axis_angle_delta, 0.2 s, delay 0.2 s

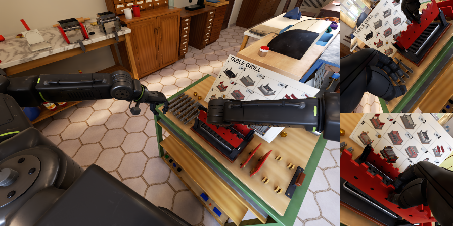R 525 27 169, 6 3 -100, 93 -37 4, 0, tips 13 32 104, 21 45 105, 6 45 105, -9 36 47, -18 35 43. L 431 259 214, 8 -6 -99, -82 57 -10, 16, tips 13 -25 104, 20 -53 105, 5 -54 105, -8 -34 55, -18 -33 50. Base. Head 29 49. Camera 122 41 639, 57 32 -75, 49 -87 0

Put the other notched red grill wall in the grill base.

right position: -0.1 -0.2 -0.7; thumb: 0.3 1.3 -0.5; index: -0.2 -0.7 -0.3; middle: -0.1 -0.7 -0.4; ring: 0.0 0.0 0.0; little: 0.0 0.0 0.0
left position: 0.0 0.0 0.0; gripper: 1.6; thumb: 0.0 -0.1 0.1; little: 0.0 0.0 0.0
base: 0.0 0.0 0.0
